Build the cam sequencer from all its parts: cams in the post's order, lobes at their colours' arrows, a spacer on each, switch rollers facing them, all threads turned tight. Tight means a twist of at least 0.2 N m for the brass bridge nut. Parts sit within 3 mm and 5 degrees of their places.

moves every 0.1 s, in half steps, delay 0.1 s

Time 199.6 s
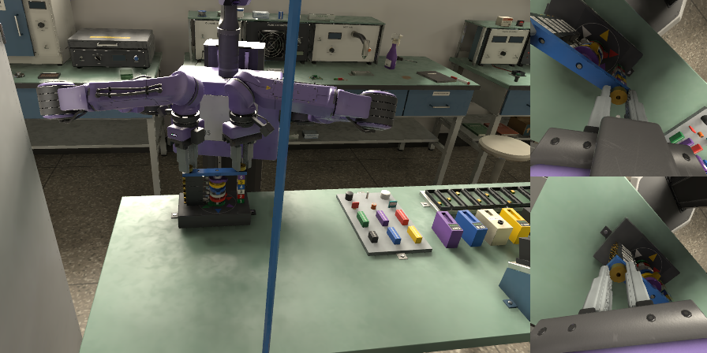C530 R453637487500600500548500588024e371596497 L488637492501600500581500558024e571589489

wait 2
R498498501500456500511 L497500503500504500500
R498498501500412500500 L497500503500508500500
R498500501500376500500 L497500503500512500500
R498500501500360500500 L497500503501514502500
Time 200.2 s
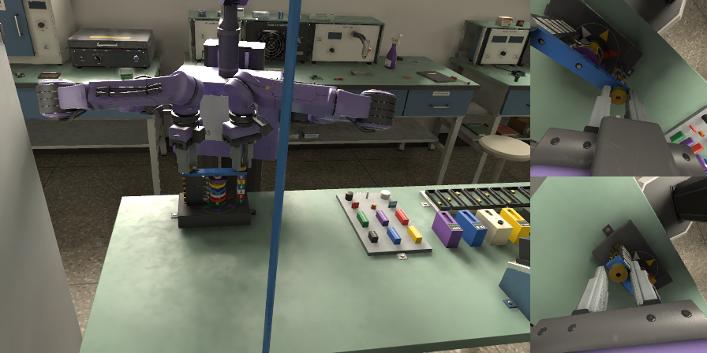C530 R453637487500600500516500599035e370595498 L488637492501600500583499556025e571589488

R498500501500354500500 L498500501501514502500
R500500500500352500500 L498500501501514502500
R500500500500352500500 L498500501500514500500
R500500500500352500500 L498500501500514500500
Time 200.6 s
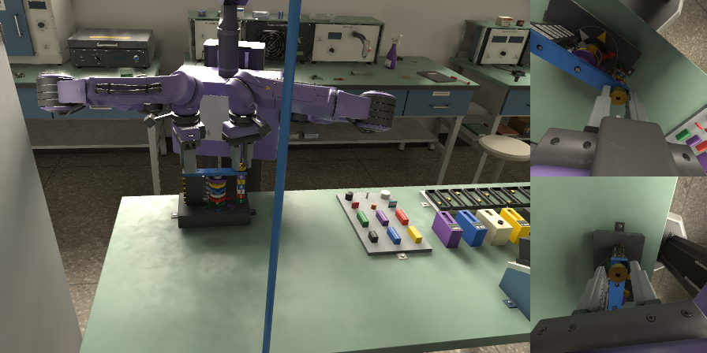C530 R453637487500600500443500582035e370591499 L488637492500600500586500551025e571590488

R499500498500352500500 L498500501500514500500
R500498500500352500500e501488504 L498500501500514500500
R500498500500352500500 L500500500500514500500
R500500500500352500500 L499500498500514500500
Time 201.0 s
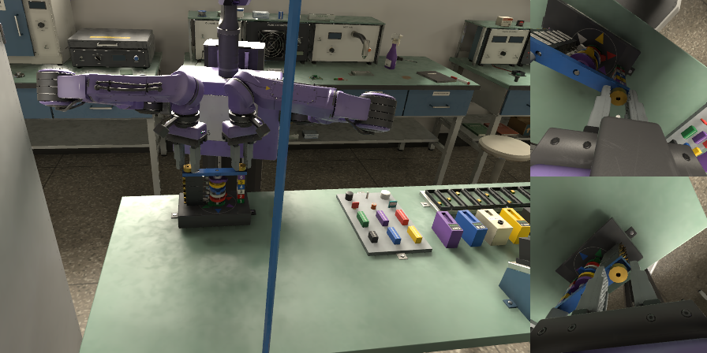C530 R453637487500600500402500517035e370589500 L488637492501600500589499545025e571591488

R500500500500352500500 L499500498500514500500
R500500500501352502500 L499500498500516500500
R499500498500352500500 L499500498500532500500
R499500498500358500500 L499500498500548500500e496524490
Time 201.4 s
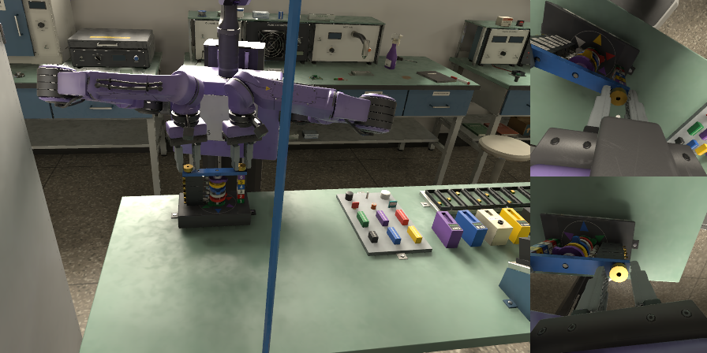C530 R453637487499600500418499443035e370586501 L488637492501600500593499537025e571591487

R499500498502394499500 L499500498500546500500
hold
hold
R498500501500492500500
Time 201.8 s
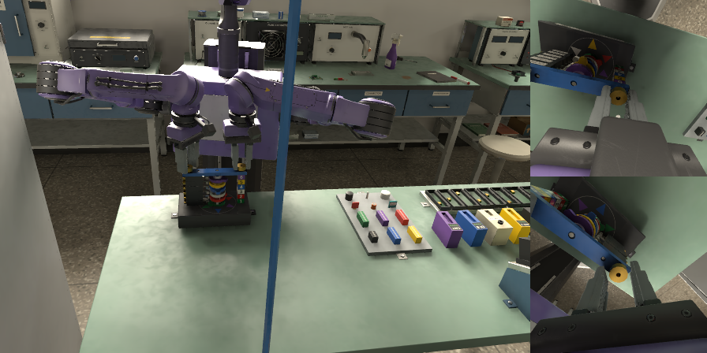C530 R453637487500600500451500413035e370585502 L488637492501600500598499518024e571594486

hold
hold
R500500500500544500466 L498500501500504500500
R500500500500588500500 L498500501501506502500
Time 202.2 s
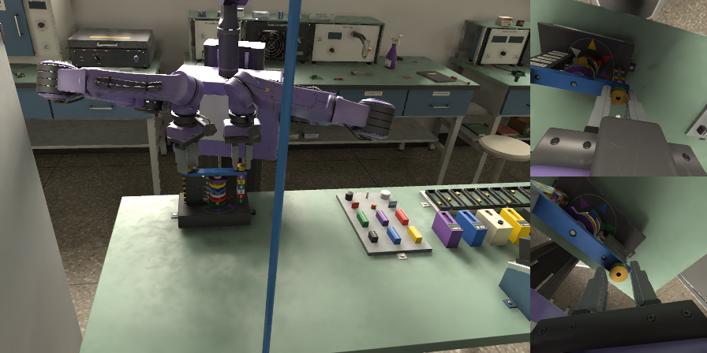C530 R453637487500600500450500414030e370585502 L488637492501600500598499518024e570594486

R500500500500628500500e503514492 L498500501501510502500
R500500500500644500500 L498500501501510502500
R500500500500648500500 L498500501500512500500
R500500500500650500500 L499500498500512500500
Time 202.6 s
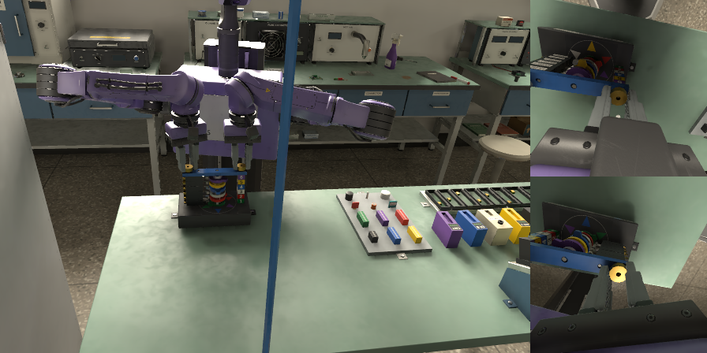C530 R453637487500600500406500466023e370587501 L488637492500600500599500512024e571595486

R500500500498650501500 L499500498500512500500
R500500500498652501500 L499500498500512500500
R499500498498652501500 L499500498500512500500
R499500498500652500500e501522492 L497500500500512500500
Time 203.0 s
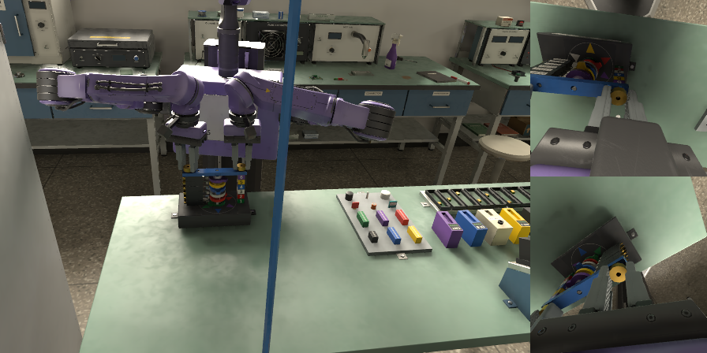C530 R453637487500600500410500544023e370589500 L488637492501600501600499506023e570596486

R499500498500652500500 L498500501500512500500
R497500500500652500500 L498500501500514500500
R497500500498650501500 L498500501500514500500
R497500500498650501500 L497500500500518500500
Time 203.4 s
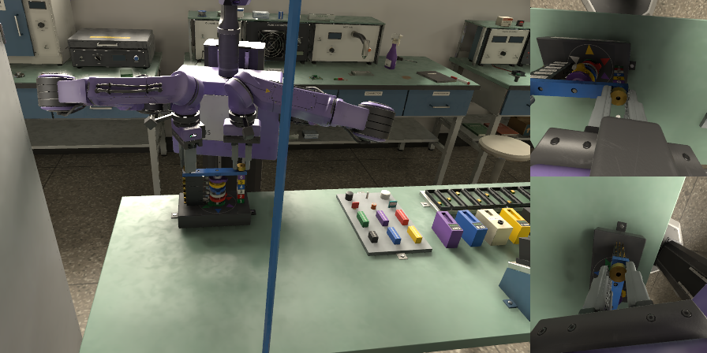C530 R453637487500600500469500595023e370593499 L488637492500600500600500500023e570596486

R497500500498650501500 L499500498500534500500
R498500501498644501500 L499500498500550500500e495526491
R498498501500608500500 L497500500500546500500
R498498501500564500500 L498500501
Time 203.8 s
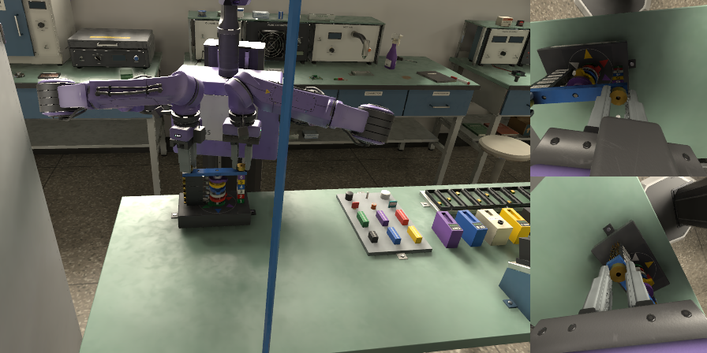C530 R453637487500600500542500591023e371595497 L488637492501600501598499481025e570599485

hold
hold
hold
hold
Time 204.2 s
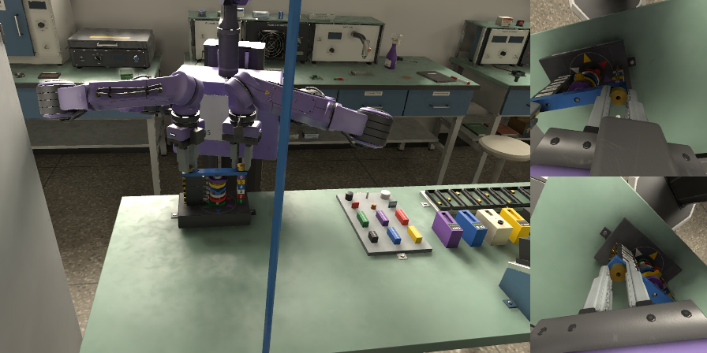C530 R453637487500600500552500585023e371596497 L488637492501600500597499476025e569599484

R498498501500450500511 L498500501500502500510
R498498501500400500500 L498500501500502500509
R498498501500358500500
R500500500500340500500 L500500500500498500500
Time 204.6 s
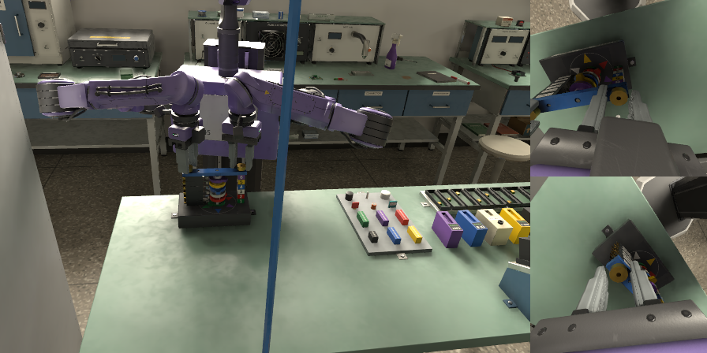C530 R452637487500600500517500599034e370594498 L488637492501600500597499475034e569599484

R500500500500334500500e497482508 L500500500500478500500
R500500500500332500500 L500500500500454500500
R500500500500330500500 L500500500498436501500
R500500500500330500500 L500500500498426501500e508472512
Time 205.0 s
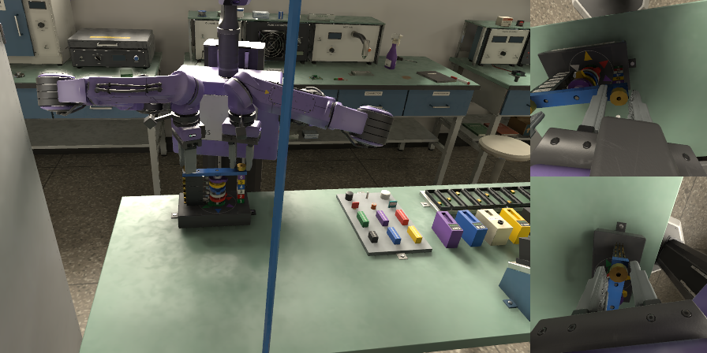C530 R453637487500600500435500576034e370591499 L488637492501600500600499492034e570597485

R500500500500330500500 L500500500500422500500
R500500500501330502500 L500500500500422500500
R500500500500330500500 L500498500500422500500
R500500500500330500500 L500498500500422500500e506468513
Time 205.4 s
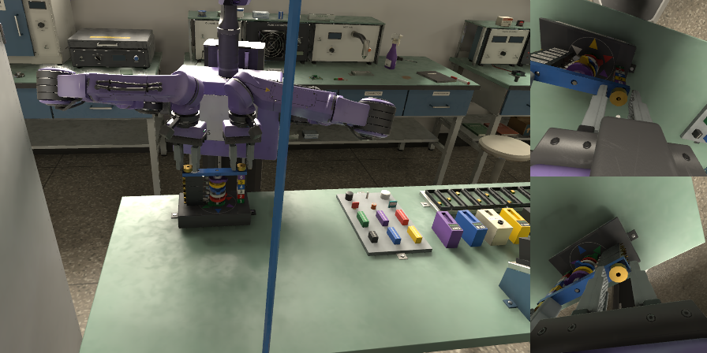C530 R453637487499600500400499496034e370588500 L488637492500600500594499533034e571592487

R500500500502330499500 L500500500500422500500
R500500500500338500500e501490504 L500500500500426500500
R500500500500380500500 L500500500500444500500
R500500500500430500500
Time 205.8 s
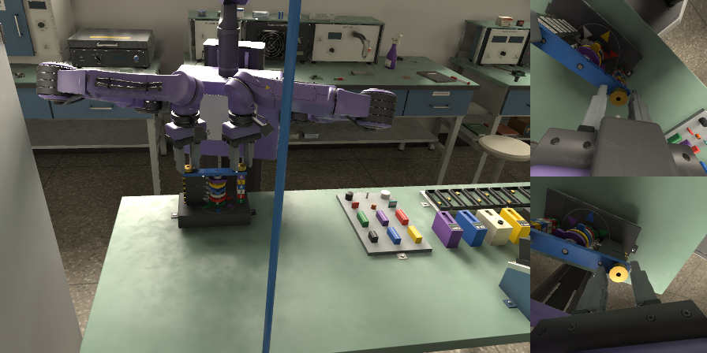C530 R453637487500600500437500423034e370586501 L488637492500600500574500567034e571587489

hold
hold
hold
hold
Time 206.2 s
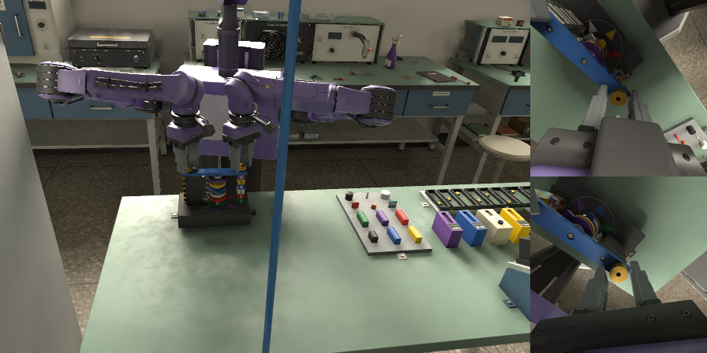C530 R453637487500600500447500415034e370586501 L488637492500600500570499571034e572587490

R500498500500544500466 L500500500500500500466
R500498500500588500500
R500500500500626500500
R500500500500640500500
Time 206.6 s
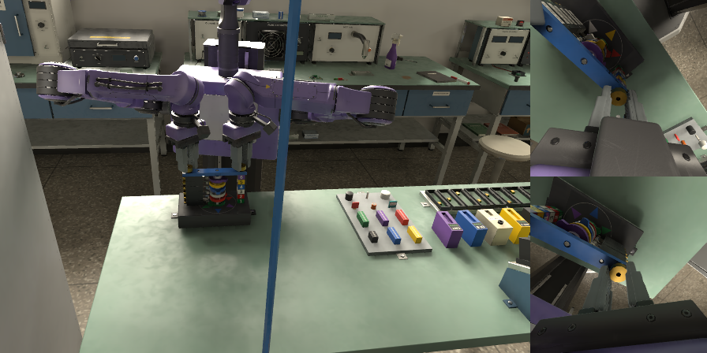C530 R453637487500600500422500437024e370586501 L488637492500600500570499571023e572587490

R500500500500646500500
R500500500498648501500 L500500500500502500500
R500500500498650501500e501518492 L500500500500508500500
R500498500498650501500 L500500500500514500500
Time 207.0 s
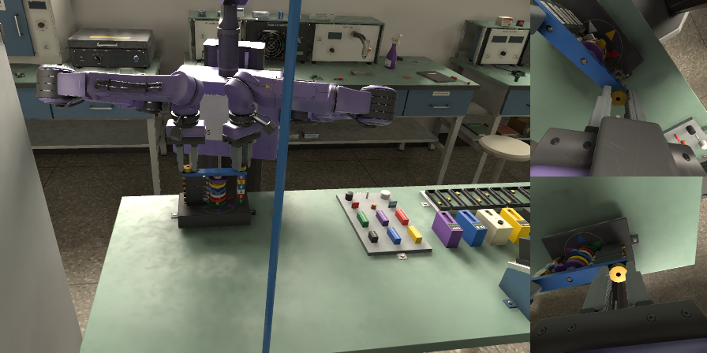C530 R453637487500600500400500509024e370588500 L488637492500600501570499571023e572587490

R500498500500650500500 L500500500500520500500
R500498500500648500500 L500500500500524500500
R500498500500648500500 L500500500500526500500
R500498500500650500500 L500500500500526500500
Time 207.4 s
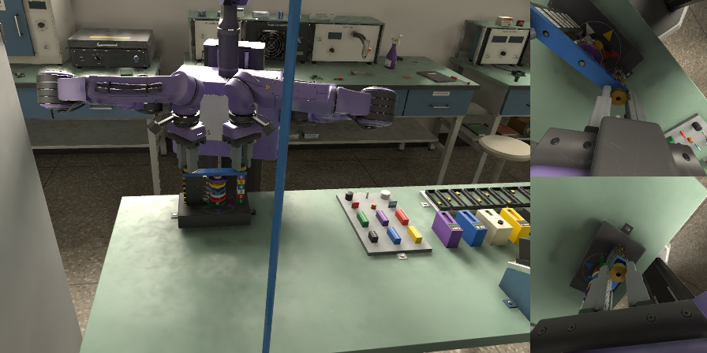C530 R453637487500600500436500577024e370591499 L488637492500600501577499564024e572588489

R498498501500650500500 L500500500500526500500
R498498501500642500500 L500500500500524500500e499516493
R498498501498606501500 L500500500500518500500
hold
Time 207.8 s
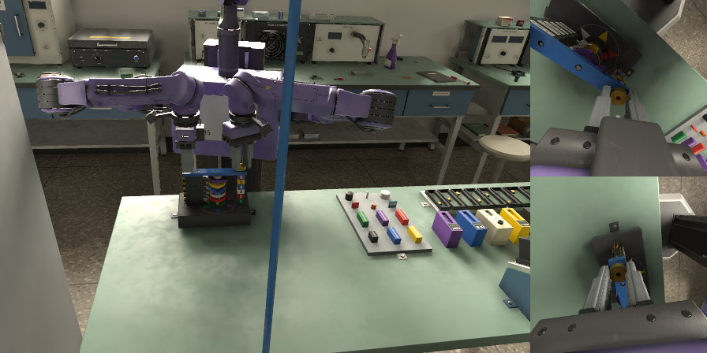C530 R453637487500600500505500600024e370594498 L488637492500600501584499554025e571589488

R498498501500528500500 L498500501
R498498501500510500500
hold
hold
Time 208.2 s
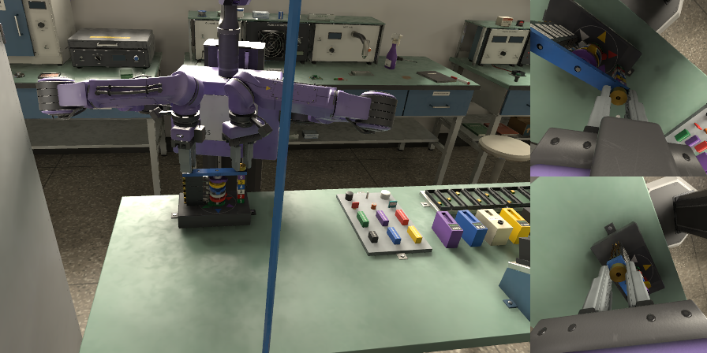C530 R453637487500600500517500599024e370594498 L488637492500600500585499553025e571590488

R498498501500500500510
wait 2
L498500501500502500500
R500500500500492500500
R500500500500454500500
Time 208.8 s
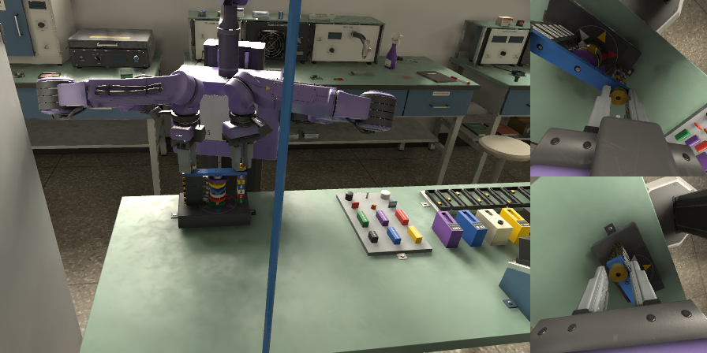C530 R453637487500600500517500599034e370594498 L488637492501600500585499553025e571590488

R500500500500410500500
R500500500500374500500e498488504
R498500501500356500500
R498500501500348500500
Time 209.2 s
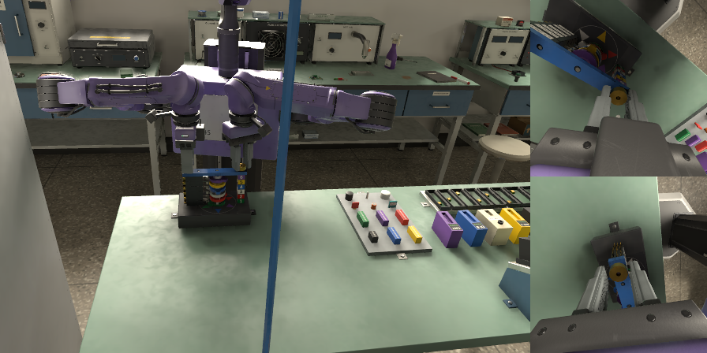C530 R453637487500600500473500596034e370592499 L488637492501600500585499553025e571590488

R498500501500346500500
R500500500500344500500
R500500500500352500500
R500500500500390500500
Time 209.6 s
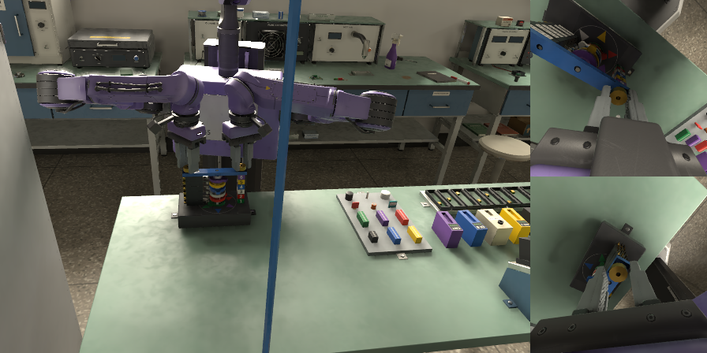C530 R453637487500600500411500546034e370589500 L488637492501600500585499553025e571590488

R499500498500434500500
hold
hold
R498498501
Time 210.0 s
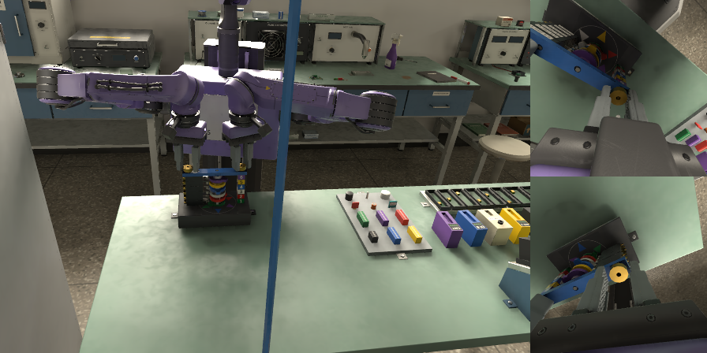C530 R453637487500600500401500510034e370588500 L488637492501600500585499552025e571590488

hold
R498500501500500500466
hold
hold
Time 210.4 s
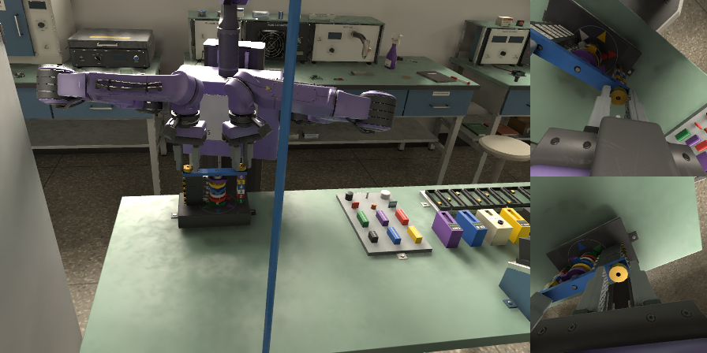C530 R453637487500600500400500509024e370588500 L488637492501600500585499552025e571590488

hold
R498500501500508500500
R498500501500538500500
R498500501500572500500
R498500501500602500500e502516493
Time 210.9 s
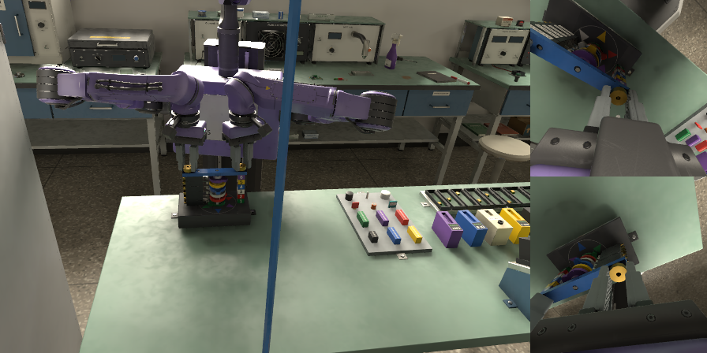C530 R453637487500600500402500518023e370588500 L488637492501600500585499552025e571590488

R498500501500616500500
R498500501500620500500
R500500500500620500500
R500500500500610500500
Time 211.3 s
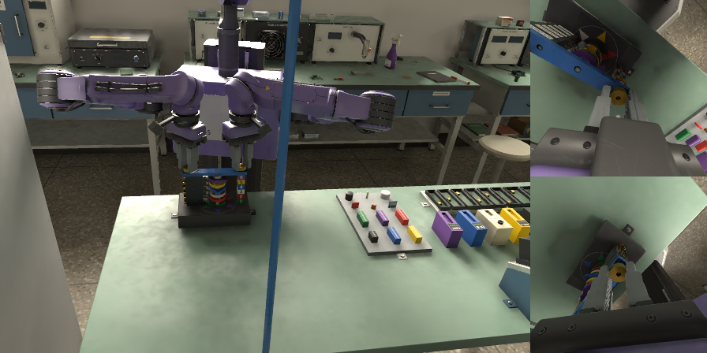C530 R453637487500600500428500570023e370591499 L488637492501600500585499552025e571590488

R500500500500596500500
R500500500500566500500
hold
R498500501500518500500
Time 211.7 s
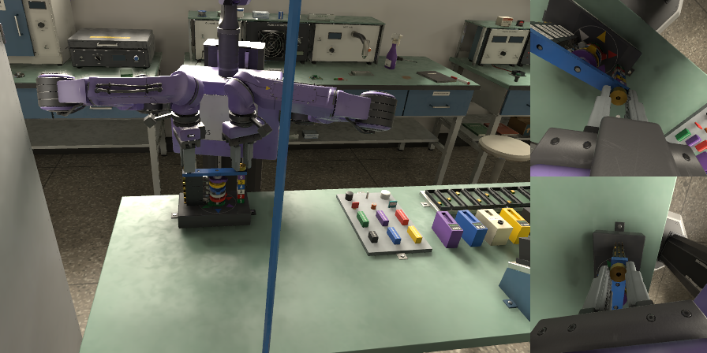C530 R453637487500600500467500594024e370592499 L488637492501600500585499552025e571590488

hold
hold
hold
R498498501500502500536 L498498501500500500535
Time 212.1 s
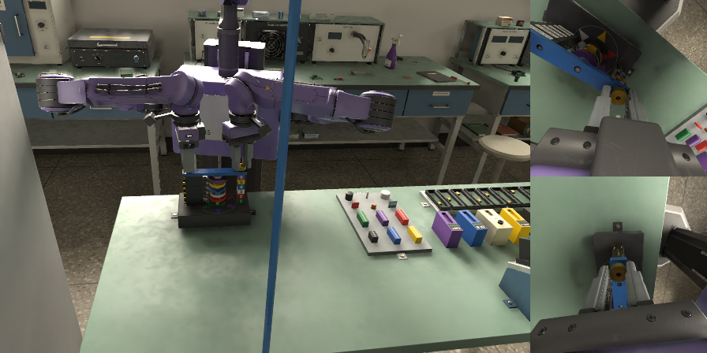C530 R453637487500600500471500596024e370592499 L488637492501600500585499552025e571590488

R500494500 L498494501
R498474501 L498474501
R500450500 L500450500
R500420500 L500418500
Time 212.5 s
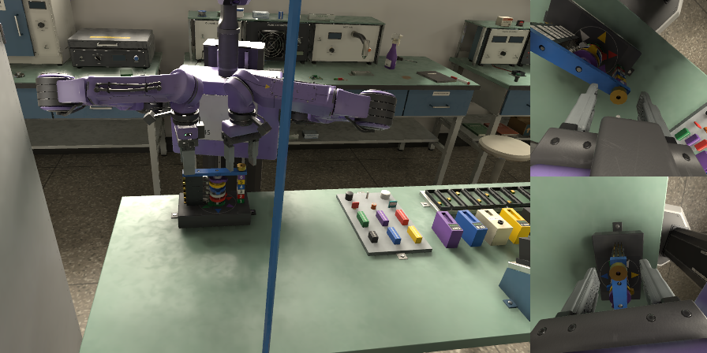C530 R452634487500600500472500596060e370591499 L488634492501600500585499552060e571588489

R500396500 L500396500e494444524
R501384502 L500384500e492438528
R501386502 L500386503e491442526
R501408502 L501408502e491452524
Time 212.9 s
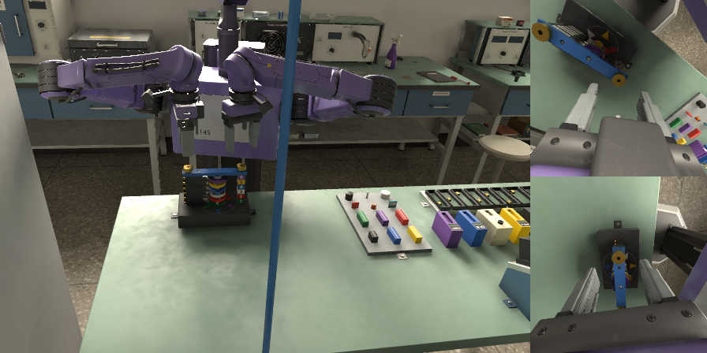C530 R452618487500600500472500596060e372582501 L488618492501600500585499552060e570579493

R501434502 L501436502e495466518
L500464500
hold
R499494498
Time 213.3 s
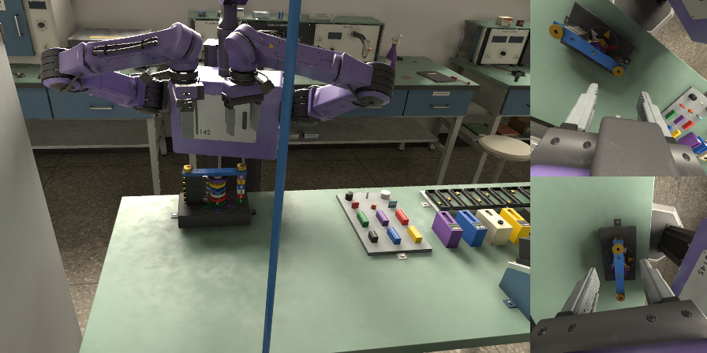C530 R453610487500600500472500596060e374578503 L488609492501600500585499552060e569574495

hold
hold
hold
hold
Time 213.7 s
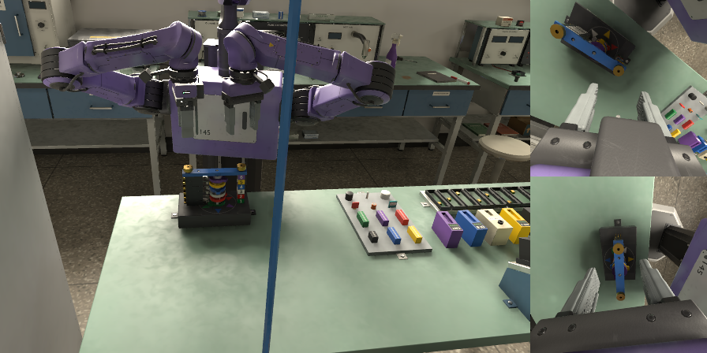C530 R453609487500600500472500596060e374578503 L488609492501600500585499552060e569574495

hold
hold
L502500499
hold
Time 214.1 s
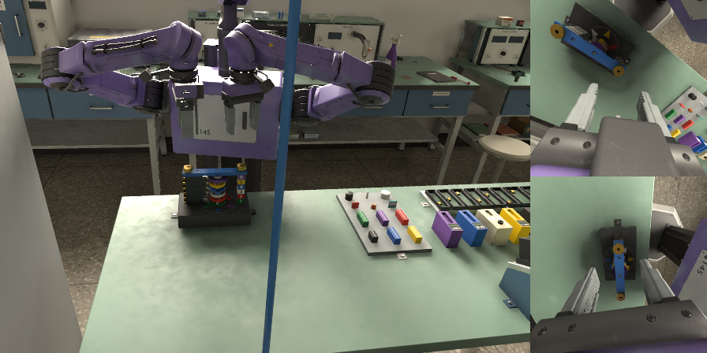C530 R453609487500600500472500596060e374578503 L488609492501600500585499552060e569574495

hold
hold
hold
hold
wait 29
done
